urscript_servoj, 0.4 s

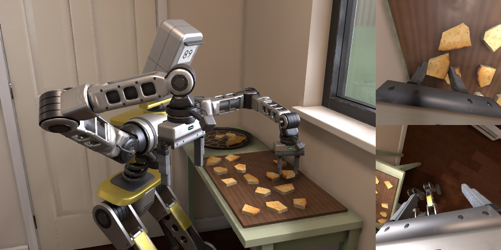R joints -12 125 35 98 -52 102 -146, 358 -345 317, 0 0 -100, -13 -99 0, 110. L joints 98 62 -101 104 -89 83 -20, 444 301 62, 4 1 -100, -88 -47 -4, 51. Torso joints 274. Base. Camera 729 -940 650, -49 82 -31, 86 51 -2
servoj([-0.2051, 2.1864, 0.6166, 1.7103, -0.9029, 1.7881, -2.5422]) # right
rq_move(0) # right
servoj([1.7087, 1.0769, -1.7695, 1.8112, -1.5582, 1.4556, -0.3553]) # left
rq_move(136) # left
set_torso([0.274])
set_base([0.000, 0.000, 0.0000])

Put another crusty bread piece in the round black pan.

servoj([-0.2046, 2.1864, 0.6165, 1.7111, -0.9038, 1.7879, -2.5419]) # right
servoj([1.7164, 1.5049, -1.7464, 2.0736, -1.5614, 1.5209, 0.1560]) # left
rq_move(140) # left
set_base([0.000, 0.000, -0.0002])
